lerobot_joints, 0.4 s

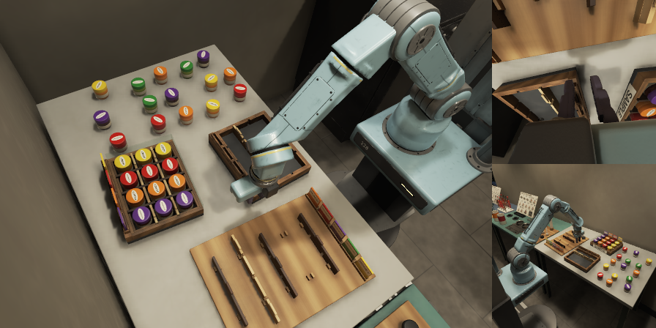R joints 9 42 5 97 -18 48 -101, 597 -45 85, 0 0 -100, 100 -3 0, 23. Torso joints 529. Base. Camera 911 247 861, -36 -41 -84, -83 54 9
{"j1.pos": 8.6, "j2.pos": 42.0, "j3.pos": 5.4, "j4.pos": 97.4, "j5.pos": -17.7, "j6.pos": 47.7, "j7.pos": -101.0, "grip.pos": 32, "t1.pos": 529.2, "forward.pos": 0.0, "left.pos": 0.0, "turn_left.pos": 0.0}

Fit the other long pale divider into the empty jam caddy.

{"j1.pos": -2.0, "j2.pos": 49.4, "j3.pos": 4.7, "j4.pos": 82.1, "j5.pos": -19.5, "j6.pos": 56.5, "j7.pos": -93.2, "grip.pos": 32, "t1.pos": 529.1, "forward.pos": 0.0, "left.pos": 0.0, "turn_left.pos": 0.0}
